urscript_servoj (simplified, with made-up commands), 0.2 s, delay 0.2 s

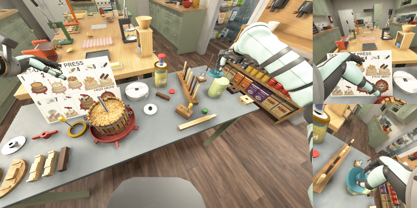R joints 71 63 -38 85 88 -97 68, 635 -318 235, 0 0 -100, 99 -13 0, 10, tips 13 23 104, 14 54 105, 5 37 53. L joints 12 95 18 123 93 -75 118, 490 354 319, 41 -49 -76, -76 -64 0, 81, tips 13 10 103, 18 -89 104, 3 -89 105. Torso joints 222. Base. Head 0 42. Camera 154 0 540, 63 0 -77, 0 -100 0
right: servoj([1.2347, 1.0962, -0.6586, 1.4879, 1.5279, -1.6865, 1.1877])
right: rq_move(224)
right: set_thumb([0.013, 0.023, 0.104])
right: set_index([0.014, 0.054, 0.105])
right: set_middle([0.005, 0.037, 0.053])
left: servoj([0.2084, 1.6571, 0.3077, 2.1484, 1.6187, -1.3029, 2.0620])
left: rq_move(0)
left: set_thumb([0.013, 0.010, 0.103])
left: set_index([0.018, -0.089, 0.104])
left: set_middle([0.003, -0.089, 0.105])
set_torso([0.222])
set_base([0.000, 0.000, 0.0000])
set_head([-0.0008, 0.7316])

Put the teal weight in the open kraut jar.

right: servoj([1.2809, 1.0560, -0.6131, 1.1328, 1.4929, -1.5660, 0.8502])
right: rq_move(255)
right: set_thumb([0.016, 0.040, 0.099])
right: set_index([0.016, 0.039, 0.100])
right: set_middle([0.005, 0.038, 0.052])
left: servoj([0.2067, 1.6563, 0.3099, 2.1490, 1.6190, -1.3044, 2.0622])
set_base([0.000, 0.000, -0.0002])
set_head([-0.0029, 0.7311])
